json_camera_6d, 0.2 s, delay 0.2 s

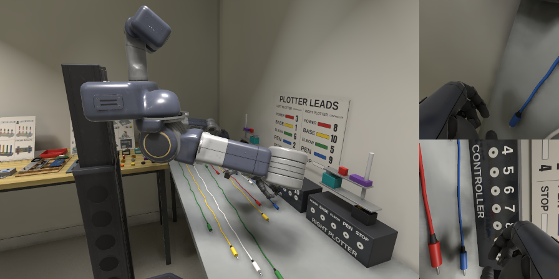R 259 223 820, 49 83 -25, 72 -23 65, 2, tips 17 34 106, 18 60 108, 6 43 74, -10 40 67, -21 39 60. L 86 26 1523, -15 56 82, -96 11 -26, 10, tips 17 -29 106, 18 -65 107, 6 -43 75, -10 -40 66, -21 -39 60. Base. Camera 486, -1 -96 -27
{"right": {"position": [0.259, 0.223, 0.820], "rotation": [-0.486, 0.504, 0.714, 0.723, -0.228, 0.653], "gripper": 0.002, "thumb": [0.017, 0.034, 0.106], "index": [0.018, 0.060, 0.108], "middle": [0.006, 0.043, 0.074], "ring": [-0.010, 0.040, 0.067], "little": [-0.021, 0.039, 0.060]}, "left": {"position": [0.086, 0.026, 1.523], "rotation": [0.235, 0.822, -0.519, -0.960, 0.113, -0.257], "gripper": 0.010, "thumb": [0.017, -0.029, 0.106], "index": [0.018, -0.065, 0.107], "middle": [0.006, -0.043, 0.075], "ring": [-0.010, -0.040, 0.066], "little": [-0.021, -0.039, 0.060]}, "base": [0.000, 0.000, 0.000]}

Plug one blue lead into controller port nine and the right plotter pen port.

{"right": {"position": [0.261, 0.226, 0.819], "rotation": [-0.317, 0.461, 0.829, 0.887, -0.167, 0.431], "gripper": 0.002, "thumb": [0.017, 0.034, 0.106], "index": [0.018, 0.060, 0.108], "middle": [0.006, 0.044, 0.074], "ring": [-0.010, 0.040, 0.066], "little": [-0.021, 0.039, 0.060]}, "left": {"position": [0.086, 0.026, 1.523], "rotation": [0.235, 0.822, -0.519, -0.960, 0.113, -0.257], "gripper": 0.010, "thumb": [0.017, -0.028, 0.106], "index": [0.018, -0.065, 0.107], "middle": [0.006, -0.044, 0.074], "ring": [-0.010, -0.040, 0.066], "little": [-0.021, -0.039, 0.060]}, "base": [0.000, 0.000, 0.000]}
